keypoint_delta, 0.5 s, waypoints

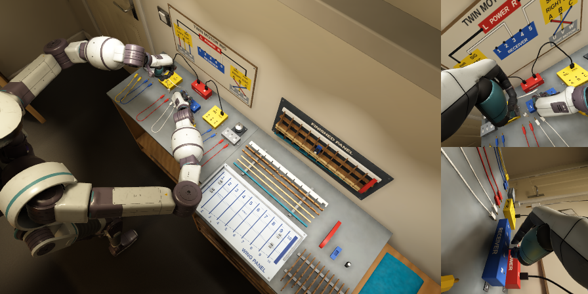R -189 1383 965, 41 65 64, -70 -22 68, 0, tips 17 50 151, 24 74 155, 9 56 79. L -272 1183 951, 0 100 0, -70 0 -72, 0, tips 24 -50 134, 28 -65 135, 9 -56 79. Base. Camera 1421, -1 90 43, 100 1 0

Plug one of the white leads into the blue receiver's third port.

R498503502501501498502501498t509534483i508461480m500499500 L502500500499501502499501502t502486492i503513492m500500500 B500500500
